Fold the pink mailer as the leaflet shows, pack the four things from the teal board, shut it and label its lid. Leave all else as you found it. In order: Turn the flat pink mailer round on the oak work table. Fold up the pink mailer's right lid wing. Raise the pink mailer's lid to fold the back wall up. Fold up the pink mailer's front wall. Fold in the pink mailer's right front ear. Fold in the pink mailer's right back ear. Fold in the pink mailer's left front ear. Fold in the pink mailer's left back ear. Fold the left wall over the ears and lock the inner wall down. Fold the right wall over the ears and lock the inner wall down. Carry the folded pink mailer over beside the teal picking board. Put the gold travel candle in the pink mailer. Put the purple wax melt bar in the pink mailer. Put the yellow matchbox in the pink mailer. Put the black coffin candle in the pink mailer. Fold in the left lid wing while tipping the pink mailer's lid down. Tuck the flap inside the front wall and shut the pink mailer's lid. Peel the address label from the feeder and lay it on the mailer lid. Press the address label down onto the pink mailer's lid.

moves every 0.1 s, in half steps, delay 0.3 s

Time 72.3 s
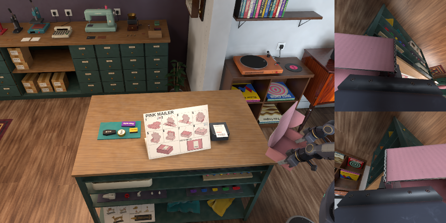C541 R703779497466587536427500432009e756672432 L661779457465586537427500432009e702668390

B504561424
B504556430
B503553434
B503549440
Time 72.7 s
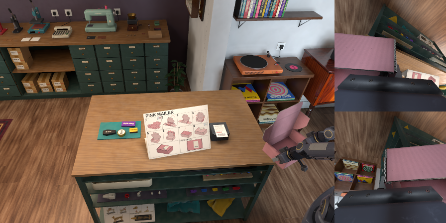C541 R706779491476587544412500452009e742672415 L655779463475586544413500451009e679668388

B502545444
B502541448
B502536455
B501533460
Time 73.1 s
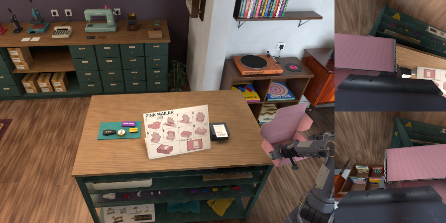C541 R707779486486587547404500471009e727672404 L652779468485586548405500470009e660669390

B501526468
B500521474
B500516480
B500510487
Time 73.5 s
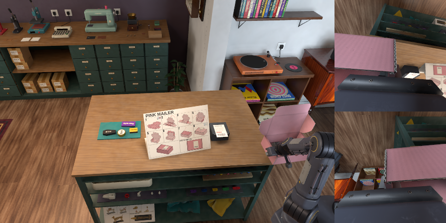C541 R707779482492587549401500484009e716672398 L650779473492586550401500484009e647668393

B500504494
B500503499
B500505500
B500508500
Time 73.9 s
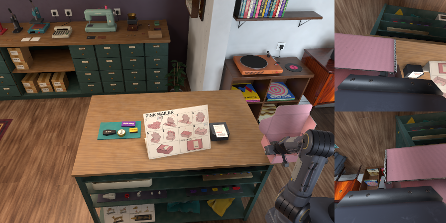C541 R707779480496587549400500491009e711672396 L649779474495586550401500490009e642668395

B500512500
B500517501
B500521501
B500524500
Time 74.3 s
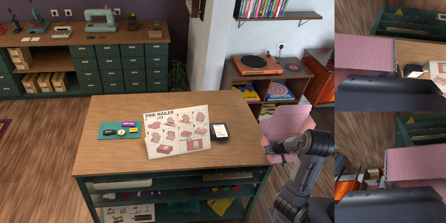C541 R705779480495587549400500491009e709672396 L648779474495586550400500490009e640668395

B500527500
B500531500
B500535500
B500538500
